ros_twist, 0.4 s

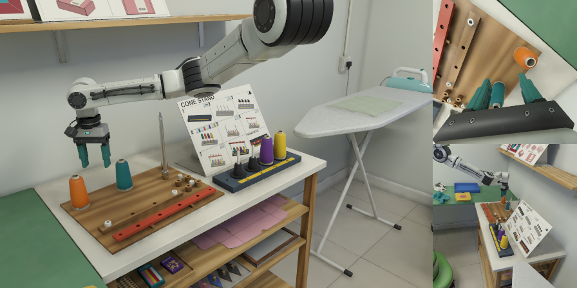R 931 -69 951, -1 0 -100, 93 37 -1, 59. Base. Camera 176 641 1396, 40 -84 -38, -91 -42 -2

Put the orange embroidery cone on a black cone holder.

twist: {linear: {x: 0.096, y: 0.090, z: -0.014}, angular: {x: 0.00, y: 0.00, z: 0.00}}
gripper: {position: 0.059}
cmd_vel: {linear: {x: 0.000, y: 0.000}, angular: {z: 0.000}}
